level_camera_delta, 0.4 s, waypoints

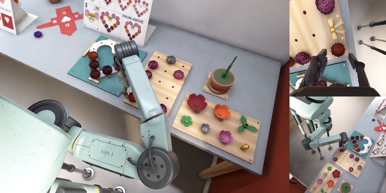R -65 687 413, 0 100 1, -67 0 -75, 63. Base. Camera 1590, -1 87 49, 100 1 0

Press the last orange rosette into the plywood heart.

R503506497499500500500 B500500500
